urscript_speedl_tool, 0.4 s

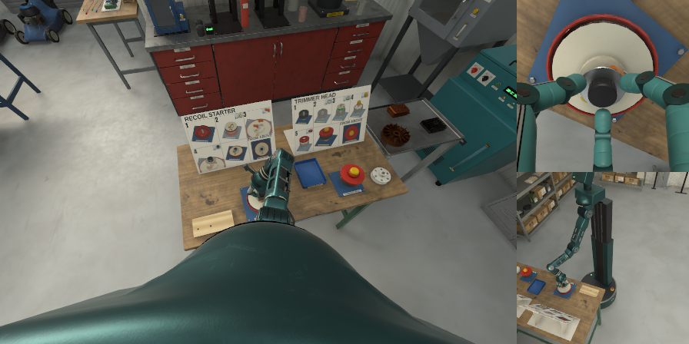R 17 829 392, 0 100 1, 95 0 31, 40, tips 0 -28 152, 24 14 153, -24 14 152. Base. Camera 918, 0 86 52, 100 0 0

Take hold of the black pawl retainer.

speedl(in_tool([0.001, 0.001, -0.001, -0.01, 0.00, -2.00]), a=5)
rq_move(186)
set_thumb([0.000, 0.000, 0.000])
set_index([0.000, 0.000, 0.000])
set_middle([0.000, 0.000, 0.000])
set_base([0.000, 0.000, 0.000])
